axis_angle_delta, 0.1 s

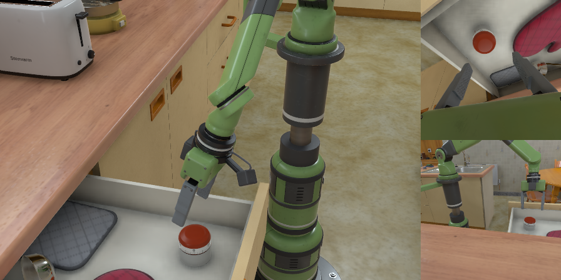R 544 141 131, 18 -22 -96, 93 35 10, 86. Camera 991 649 702, -59 -60 -54, -71 70 -1

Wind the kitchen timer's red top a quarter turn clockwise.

position: 0.4 0.2 3.5; rotation: 0.32 -0.81 0.49 9.2
